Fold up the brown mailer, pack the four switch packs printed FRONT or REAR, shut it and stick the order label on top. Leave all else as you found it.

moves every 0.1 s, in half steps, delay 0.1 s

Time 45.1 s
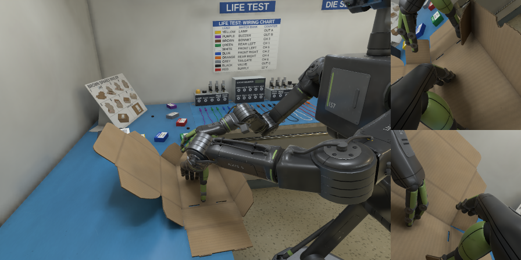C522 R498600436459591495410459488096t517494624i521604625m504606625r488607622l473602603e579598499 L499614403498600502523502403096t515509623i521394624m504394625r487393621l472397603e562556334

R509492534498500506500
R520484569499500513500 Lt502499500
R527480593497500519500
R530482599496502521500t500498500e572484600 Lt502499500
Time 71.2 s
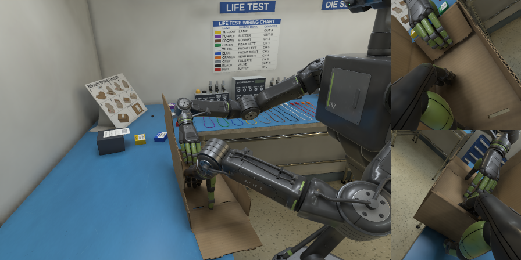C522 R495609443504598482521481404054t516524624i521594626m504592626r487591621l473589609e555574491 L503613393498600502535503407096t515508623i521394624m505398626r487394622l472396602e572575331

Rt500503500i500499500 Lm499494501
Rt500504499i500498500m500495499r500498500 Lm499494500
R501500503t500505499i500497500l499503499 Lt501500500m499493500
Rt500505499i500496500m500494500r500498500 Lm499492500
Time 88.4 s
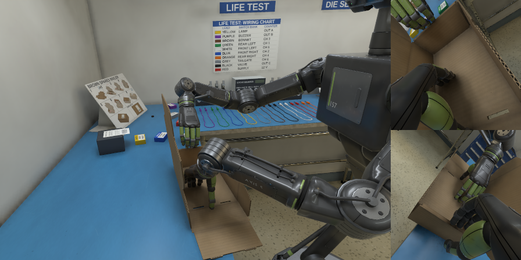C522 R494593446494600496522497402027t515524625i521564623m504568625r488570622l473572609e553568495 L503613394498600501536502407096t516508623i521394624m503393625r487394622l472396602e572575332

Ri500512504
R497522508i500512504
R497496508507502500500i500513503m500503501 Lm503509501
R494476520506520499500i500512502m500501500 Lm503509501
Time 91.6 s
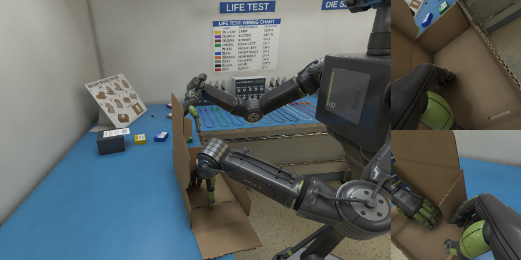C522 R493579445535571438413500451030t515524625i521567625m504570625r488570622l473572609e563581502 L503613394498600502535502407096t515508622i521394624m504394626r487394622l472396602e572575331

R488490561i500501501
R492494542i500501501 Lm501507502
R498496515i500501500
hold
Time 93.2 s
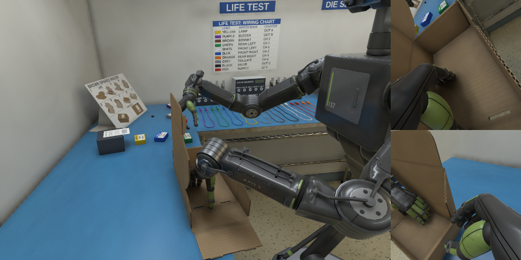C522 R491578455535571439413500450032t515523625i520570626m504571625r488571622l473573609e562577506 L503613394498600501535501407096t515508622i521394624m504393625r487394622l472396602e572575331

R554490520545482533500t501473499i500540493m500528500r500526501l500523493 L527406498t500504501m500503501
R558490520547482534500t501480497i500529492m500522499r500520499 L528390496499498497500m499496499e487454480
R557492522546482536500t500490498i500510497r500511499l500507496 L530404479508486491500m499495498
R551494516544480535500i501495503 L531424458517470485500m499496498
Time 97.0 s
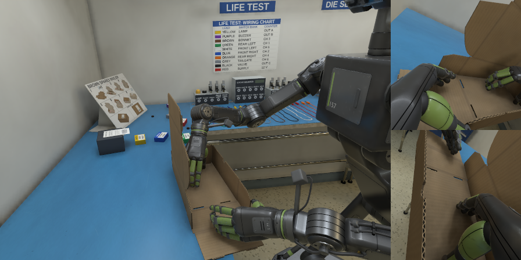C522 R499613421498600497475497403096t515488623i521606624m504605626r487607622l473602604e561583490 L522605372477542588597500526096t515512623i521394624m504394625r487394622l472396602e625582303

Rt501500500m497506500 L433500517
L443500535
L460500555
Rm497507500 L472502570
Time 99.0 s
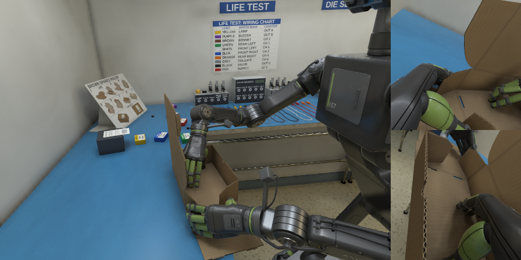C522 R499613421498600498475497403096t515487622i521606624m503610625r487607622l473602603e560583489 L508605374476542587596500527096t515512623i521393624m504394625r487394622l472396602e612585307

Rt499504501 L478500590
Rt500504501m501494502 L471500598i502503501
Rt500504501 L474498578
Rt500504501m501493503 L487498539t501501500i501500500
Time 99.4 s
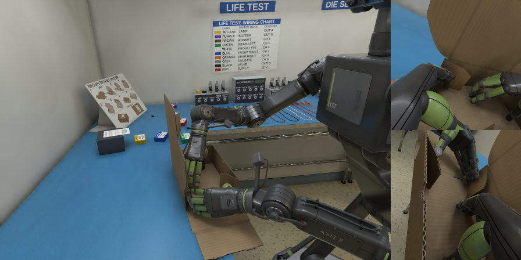C522 R499613420498600498475497403096t515489623i521606624m503609625r487607622l473603603e560583489 L506605392476542587596500527096t514511623i521395624m503395626r487394622l472396602e607596321

Rt500503500 L499498494i500499500m501496499
Rm500491503 L510500461
L516500441t501502500m501495499
Rm500490503 L519498436m501496499
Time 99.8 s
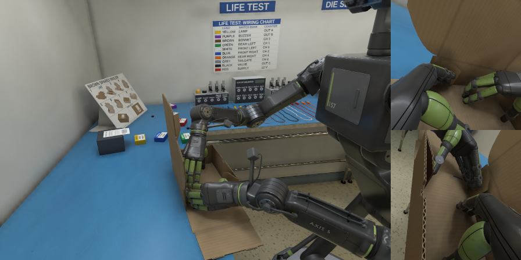C522 R499613421498600498475498403096t515490623i521606624m504610625r487607622l473603603e560583489 L506605394476542587596500527096t515511623i522394624m504395626r487394622l472396602e607597322

Rt500503501m500489503 L520498439499500502500
L522498438496500502500t500502499i500499499m500500499
Rm500489502 L531494439488500504500t499501500m499502500
Rm500489502 L541488443479498508500t499499500
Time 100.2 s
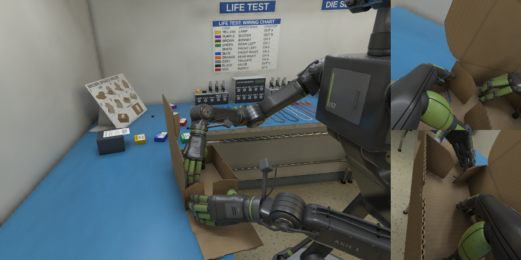C522 R499613420498600498475497403096t515490623i521606624m504609625r487607622l473603603e560583489 L510605380475543587596501527096t516513623i521395625m505392625r487394622l472396602e613589311

Rm500489502 L547486447469498511500
Rt500503500m500489502 L550486454466498512500
L539488468475498510500
Rt500503501m500488503 L517494487
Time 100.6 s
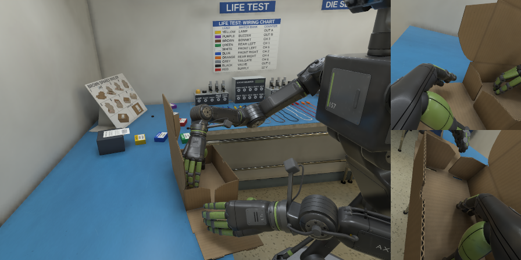C522 R499613420498600498475497403096t515490623i521606624m504608625r487607622l473603603e560583489 L519603367470558576595514527096t515512623i521398626m504394625r487394622l472396602e624581302

Rt500503501m501488503
Rm501487503
hold
Rt500503501
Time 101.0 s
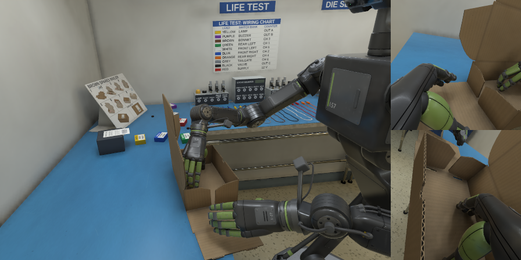C522 R499613420498600498475498403096t515490623i521606624m504608625r487607622l473603603e560583489 L521603365469560573595517526096t515512623i521398626m504394625r487394622l472396602e627580301

Rm501487503
Rt500502500m501486503
hold
hold
Rm501486503
hold
Rm501485503
hold
Rt501502501
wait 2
Rm501485502
hold
R508522510
hold
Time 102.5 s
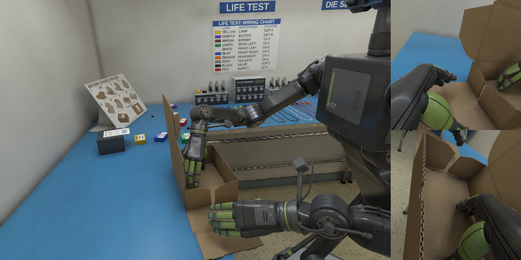C522 R499613420498600498475497403096t516490623i521606624m504607625r487607622l473603603e560583489 L521603365469560573595517526096t515512623i521398626m504394625r487394622l472396602e627580301

Rm501485503
hold
hold
hold
Rm501484502
hold
hold
hold
Rm501484502
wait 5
L524506508480490502500
L546516510461476506500e558576558
Rm501484503 L554518508455470507500e567588578
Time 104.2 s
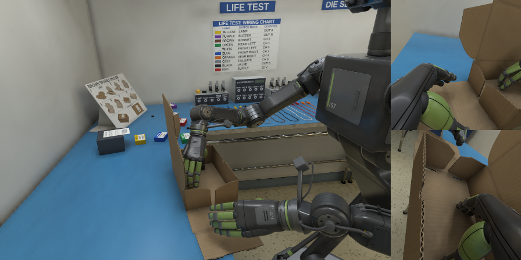C522 R499613420498600498475497403096t516491623i521606624m504606625r487607622l473603603e560583489 L523604366467564569594519527096t515512623i521398625m504394625r487394622l472396602e629583303

Rt500501500 L554518508455468507500e561578583
L553518510455468507500
Rm501483502 L553518510454470506500
Rm501482502 L552520511454470506500
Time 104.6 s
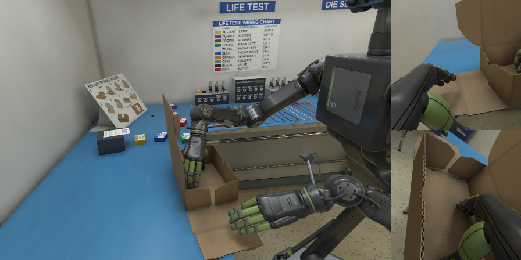C522 R499613420498600498475497403096t515491623i521606624m504607625r487607622l473603603e560583489 L534608366451579536585535539096t515512623i521398625m504394625r487394622l472396602e642599320

L552522511455470507500
L553522514455472507500
L551524513454472506500e557514590
L546536510454472509500e551506577
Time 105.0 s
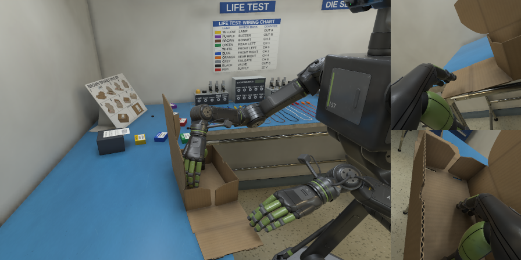C522 R499613420498600498475497403096t515491623i521606624m503607625r487607622l473603603e560583489 L544613366442582498574553542096t515512623i521398625m504394625r487394622l472396602e655608341

Rt501501500m502482502 L537550509458474514500e539500558
L520570506467484519500
Rt501501500 L500580500477494521500
Rt501501501m502485503 L475564491487500518500
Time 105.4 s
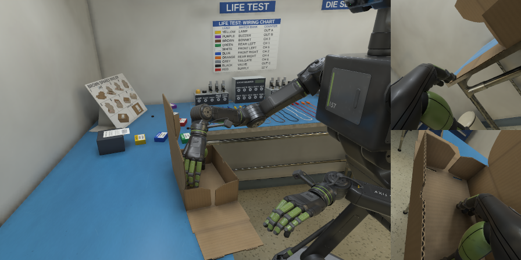C522 R499613420498600498475497403096t515491623i521606624m504604625r487607622l473603603e560583489 L552624367438570464560572536096t515512623i521398625m504394625r487394622l472396602e663608354

Rm502487503 L451536483495502511500
Rm502489503 L439514480500500504500
Rt501500500m501491502 L438494482500500500500
Rm501492502 L461458490502500497500
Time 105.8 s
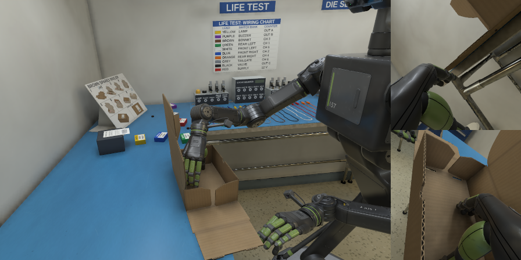C522 R499613420498600498475497403096t516492624i521606624m504601626r487607622l473603603e560583489 L543633364432561460553579531096t515512623i521398625m504394625r487394622l472396602e654611353

Rm501493502 L488424500504500490500
Rm501495502 L501408510507500485500e500502512
Rm501496502 L500406519512500481500m500499500e476508508
Rm501496502 L492410528516498475500e436514504
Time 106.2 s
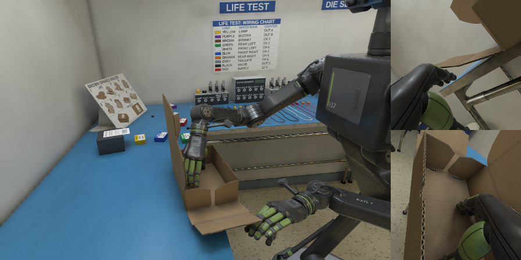C522 R499613420498600497475497403096t516492624i521606624m504601626r487607622l473603603e560583489 L539620363436567462558575533096t515512623i521398625m504395625r487394622l472396602e652612355

Rm501497502 L487414536519500470500m500498500e396518503
Rm501498501 L481418542520508465500m501498500e363510499
L477426544520518461500i500495498m501500500e346498500
Rt500500499m501499501 L473432542518526460500i500494498m500501500e352486518
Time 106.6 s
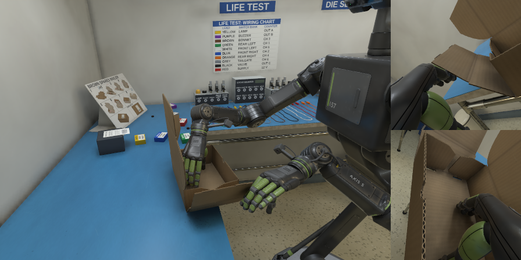C522 R499613421498600497475497403096t516492624i521606624m504603626r487607622l473603603e560583489 L537602371451583473572556541096t515512623i521399626m504393625r487394622l472396602e632615355

L474440538515532462500i500493498e370478534
Rm501500502 L476450530512538465500i500493498e390472532
Rt499501501m500501502 L476460523509542468500e401464506
Rt499501501 L473470523505546473500i501498499e414458474
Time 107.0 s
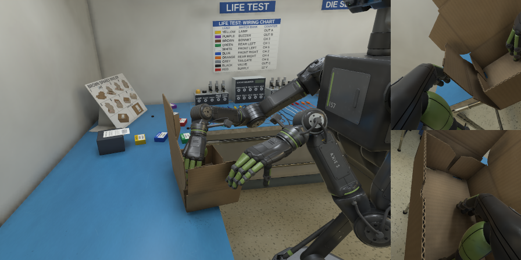C522 R499613421498600498475497403096t516492623i521606624m505603625r487607622l473603603e560583489 L533590379472596491592529527096t515512623i521392623m504394625r487394622l472396602e604611360

Rm500501501 L469476527504548479500i501499500e426454456
Rm500502501 L467484534502548485500e441456451
Rm500503501 L466490535501550487500e451456450
Rt499500500 L467496529499552490500e467462455
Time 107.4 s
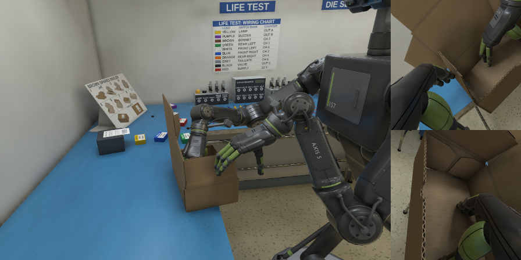C522 R499613421498600498475497403096t516493624i521606624m504603626r487607622l473603603e560583489 L527585386487599500599513494096t515512623i520394624m504394625r487394622l472396602e588601353

Rm500504501 L469504519500552493500e483474468
Rt499499499 L475514506502552497500i503499500
Rm500505500 L477520495503554499500
L479522492501554498500i502501500
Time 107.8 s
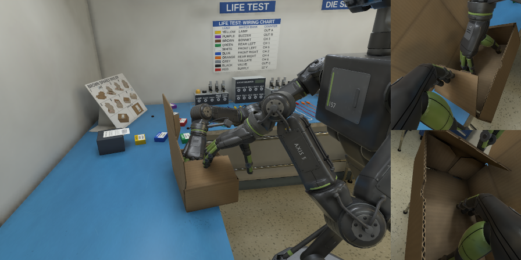C522 R499613421498600498475497403096t516493624i521606624m504604626r487607622l473603603e560583489 L521586390494600502590507457096t515512623i521392623m504394625r487394622l472396602e583595345

Rt499500500m500506500 L479522492500552500500
L480524487503548502500i501502501
L481528486505546503500i499501501m501498500
Rm499507500 L481530486505544503500
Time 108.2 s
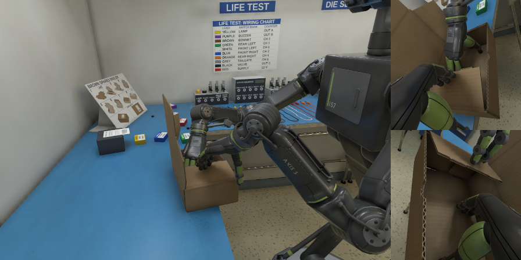C522 R499613421498600498475498403096t516493623i521606624m504604625r487607622l473603603e560583489 L516591388495600506567508426096t515512623i522393624m504395625r487394622l472396602e583593340

L482530487505544503500
L482530487505544503500
Rm499508501 L482528487505540503500
L488518493503524502500
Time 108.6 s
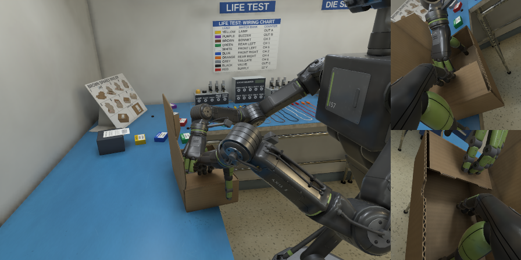C522 R499613421498600498475498403096t516493623i521606624m504605625r487607622l473603603e560583489 L512598385496599512536513408096t515512623i521394624m504393625r487394622l472396602e580590338

hold
Rt499498500m499509500 Lm499500500
L501500498
Rt500499500m499509499
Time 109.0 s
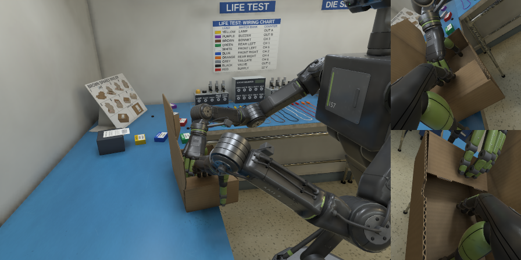C522 R499613421498600498475497403096t515493623i521606624m504605626r487607622l473603603e561583490 L511599384496599514530515406096t515512623i521394624m504393625r487394622l472396602e580589338

Rt500501500
Rm499509499 Lt500489502i500509501m500506500r500504500l500503502
Rt501501500 L497504501498500499500
L495506504i500508501m500505500r500504500
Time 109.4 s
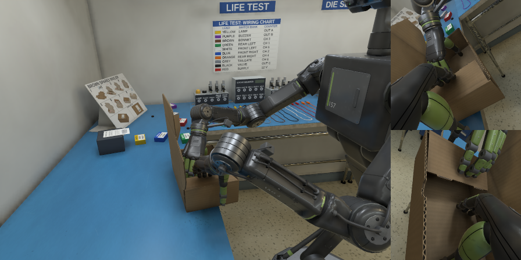C522 R499613421498600498475498403096t515492623i521606624m504608625r487607622l473603603e560583490 L511600384496599513530514406091t515504624i521400625m504397625r487397622l472398603e580589338

L494506506t500495500i500507500m500506500r500504500
Rm499506500 L497506505497500501500t500496500i499507501m500506501r500504500
Rm498505500 L498506503t500496499i499507500m500505500r500504500
L498506503498500499500t500495500i499507500m500505500r500504500l500497498
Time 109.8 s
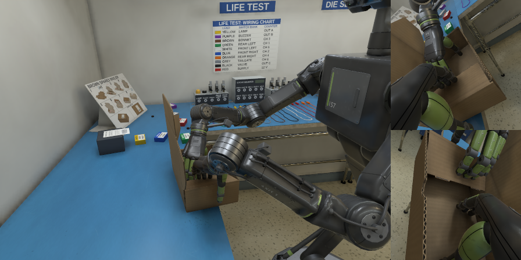C522 R499613421498600498475498403096t515492623i521606624m504608625r487607622l473603603e560583490 L510601386496599512529513405080t515499625i521405625m504402625r487401622l472399604e579589339

L498506503t500494500m500505500r500504500
Rm499504500 L498506503498500499500t500494500i500507500m500505500r500504500
L498506503t500495500i500501500m500499500r500504500l500499500
Rt502501501 L497506505498500499500t500496500r500504500
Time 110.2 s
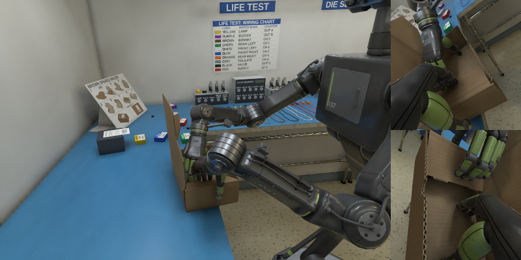C522 R499613421498600498475498403096t515492623i521606624m504608625r487607622l473603603e560583490 L510602387497599512529512405068t515492624i521411625m504408625r487406622l472396602e579589340

Rm499504500 L497508505t500496500r500505500
L497508505497500501500t500496500i500500501r500505500
Rt502501500m499503501 L498506506t500496500r500505500
Rt502500500 L498506506498500499500r500505500
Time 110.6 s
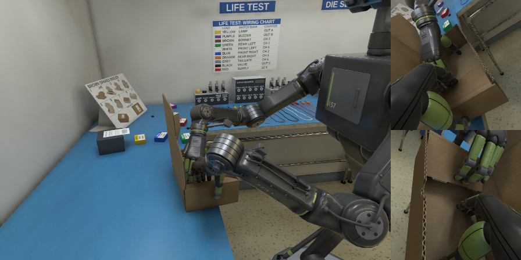C522 R499613421498600498475498403096t515492623i521606624m504607625r487607622l473603603e560583489 L509603388496599510529511405065t515487624i521410625m504405625r487413622l472396602e578589341

L498506506t500497500r500505500
Rm498503501 L498506506498500499500r500499500
L498508506t500494500i500503500m500502500r500497500
L498508506498500499500
